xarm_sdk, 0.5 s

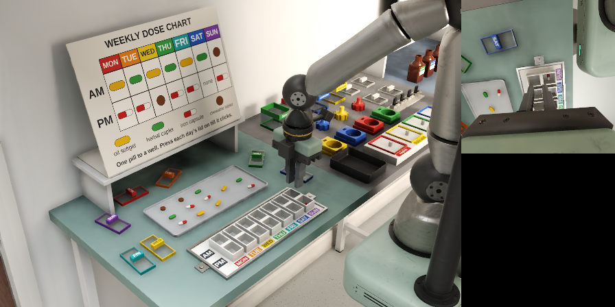R 300 171 922, 0 0 -100, -100 5 0, 17. Base. Camera -356 1006 1616, 62 -60 -51, -70 -72 -1
arm.set_servo_cartesian([299.8, 171.0, 921.6, 179.9, 0.3, -93.0])
arm.set_gripper_position(128)
base.move(0.0, 0.0, 0.0)

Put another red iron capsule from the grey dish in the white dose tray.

arm.set_servo_cartesian([410.4, 191.4, 915.2, 179.9, 0.0, -105.5])
arm.set_gripper_position(147)
base.move(-0.1, 0.0, 0.0)
